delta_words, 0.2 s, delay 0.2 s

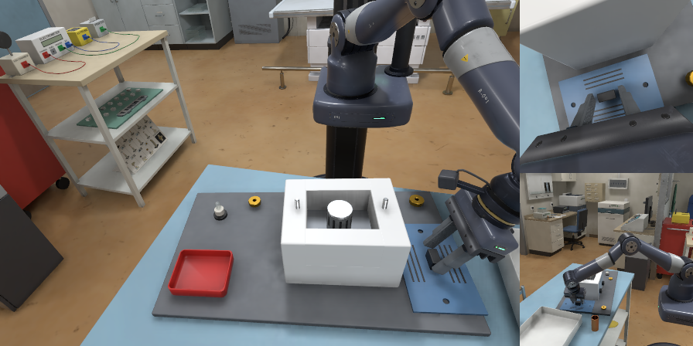R 259 502 340, -43 90 5, 12 0 99, 44. Base. Camera 1345, -7 63 77, 99 12 0

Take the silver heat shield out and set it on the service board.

R up 84 near 2 ccw 19 open 18 B500500500
